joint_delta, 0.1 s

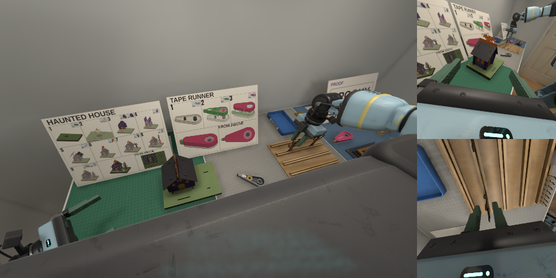R joints 83 74 -96 79 -83 69 -87, 408 -542 86, -3 12 -99, -100 0 3, 27. L joints -22 27 18 124 110 -63 101, 286 238 160, 45 -88 -14, -89 -46 -1, 109. Torso joints 511. Base. Camera 96 -22 624, 62 -18 -76, -28 -96 0

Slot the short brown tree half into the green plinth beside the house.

R472484495481502467494500
